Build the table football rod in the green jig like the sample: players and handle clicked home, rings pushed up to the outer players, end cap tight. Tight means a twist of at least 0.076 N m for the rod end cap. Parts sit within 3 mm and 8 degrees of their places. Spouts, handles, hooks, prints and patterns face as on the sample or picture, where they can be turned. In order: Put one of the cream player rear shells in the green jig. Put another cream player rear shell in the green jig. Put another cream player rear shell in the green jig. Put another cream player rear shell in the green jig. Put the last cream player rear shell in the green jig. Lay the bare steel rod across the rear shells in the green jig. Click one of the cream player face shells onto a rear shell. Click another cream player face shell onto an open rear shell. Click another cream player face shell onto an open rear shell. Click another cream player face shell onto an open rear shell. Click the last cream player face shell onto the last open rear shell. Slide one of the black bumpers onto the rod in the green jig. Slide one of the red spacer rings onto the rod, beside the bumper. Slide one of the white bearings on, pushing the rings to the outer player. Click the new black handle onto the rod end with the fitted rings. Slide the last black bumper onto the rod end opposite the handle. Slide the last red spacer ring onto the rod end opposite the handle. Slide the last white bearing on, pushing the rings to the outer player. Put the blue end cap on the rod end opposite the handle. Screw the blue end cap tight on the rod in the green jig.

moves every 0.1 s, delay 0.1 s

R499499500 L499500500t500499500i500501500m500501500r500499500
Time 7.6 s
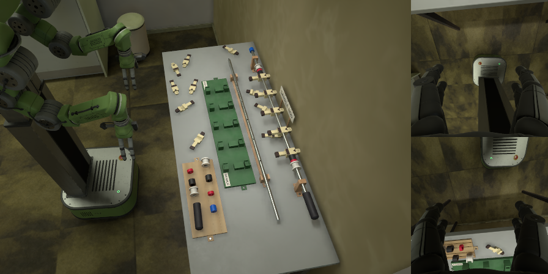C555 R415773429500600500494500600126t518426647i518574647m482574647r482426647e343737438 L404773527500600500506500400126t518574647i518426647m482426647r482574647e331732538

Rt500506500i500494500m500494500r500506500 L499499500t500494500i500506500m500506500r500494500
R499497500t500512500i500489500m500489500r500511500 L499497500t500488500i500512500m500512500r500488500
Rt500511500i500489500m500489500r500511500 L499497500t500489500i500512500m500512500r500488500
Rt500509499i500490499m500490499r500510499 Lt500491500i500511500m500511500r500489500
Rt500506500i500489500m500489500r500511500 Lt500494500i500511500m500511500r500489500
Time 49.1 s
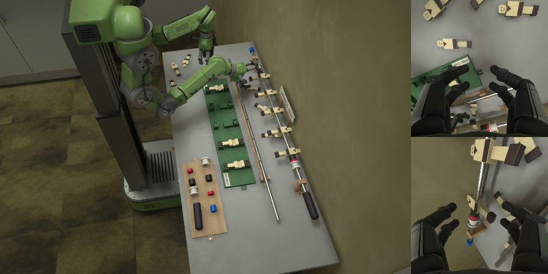C555 R554780533572562532447579469078t518453647i518547646m482547646r482452647e450751465 L496774558500600500526500597038t518527646i518473646m482473646r482527646e423733553

R499499505479485515500t500505500i500488500m500488500r500512500
R499499505479484516500t500504500i500490500m500489500r500511500
R499499505480483516500t500508500i500495500m500495500r500505500
R498500504482482517500t500505500i500497500m500496500r500504500
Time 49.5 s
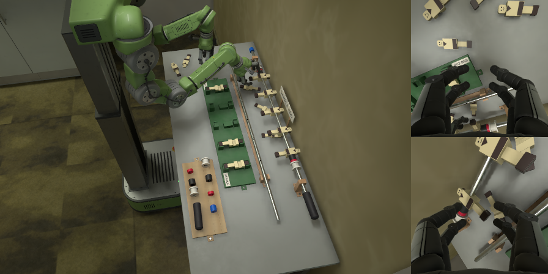C555 R554781535551583523443553437055t518462647i518533647m482533647r482467647e462744474 L497774558500600500526500597038t518527646i518473646m482473646r482527646e423733553

R498500504483481518500t500505500i500498500
R499502504485480518500t500501500
R500507505486480519500t500508499i500489498m500489498r500511498
R499514504488480519500t500502500i500499500m500499500r500501500
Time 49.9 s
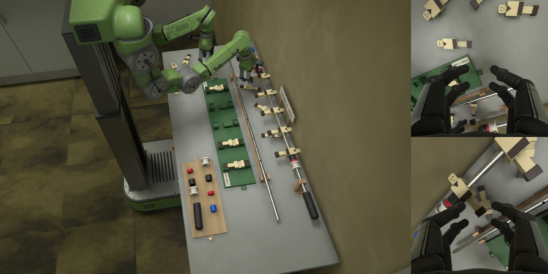C555 R553782536524596511455521413046t518468647i518530647m482530647r482470647e476733484 L496774558500600500526500597038t518527646i518473646m482473646r482527646e423733553

R499523503492485514500t500505499i500494499m500494499r500506499
R498530501495490509500t500499501i500505501m500505501r500495501
R498523500
R498510499
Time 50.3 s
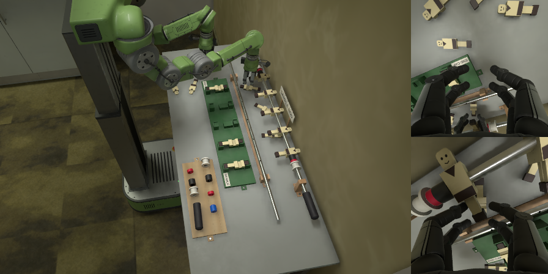C555 R552792538501600500473500404036t518472646i518525646m482525646r482475646e489722492 L497774558500600500526500597038t518527646i518473646m482473646r482527646e422733553

R498503499
hold
hold
hold
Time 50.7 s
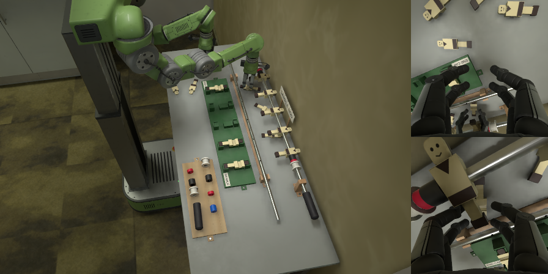C555 R552795538500600500474500403042t518471647i518529647m482529647r482471647e489722493 L496774558500600500526500597038t518527646i518473646m482473646r482527646e422733553

R500508499500499500500
R499516498
R498518498
R498514499501500500500
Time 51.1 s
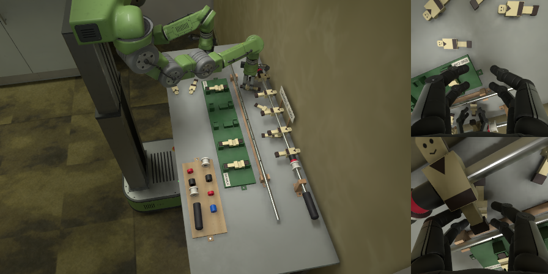C555 R552799538500600500475500403042t518471647i518529647m482529647r482471647e490723493 L497774558500600500526500597038t518527646i518473646m482473646r482527646e423733553

R499510499
R499507498
R499503499
R499501499
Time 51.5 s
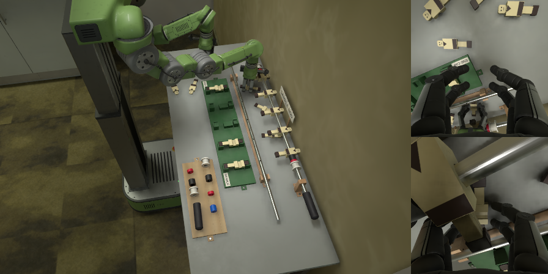C555 R552804537500600501475500403042t518471647i518529647m482529647r482471647e490724493 L496774558500600500526500597038t518527646i518473646m482473646r482527646e422733553

hold
hold
Rt500506500i500495500m500495500r500505500
hold
Rt500506500i500495500m500495500r500505500
